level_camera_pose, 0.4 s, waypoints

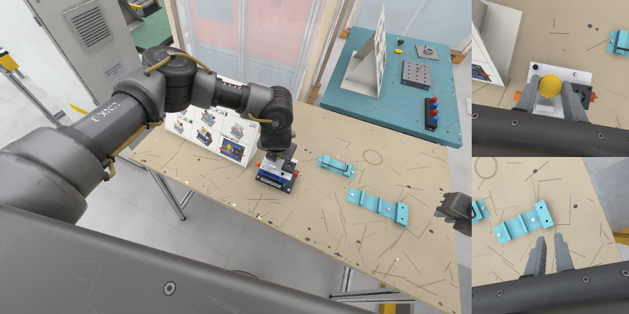R 543 537 188, 24 92 31, 79 0 -61, 14. L 141 593 428, 19 91 37, 88 1 -48, 34. Base. Head 14 55. Camera 1579, 0 82 57, 100 0 0
R636634297524592531579500439014 L535648357519591537588501452034 B500500500 E500500

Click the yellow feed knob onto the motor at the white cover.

R635634297 L535649357519590538588501453000
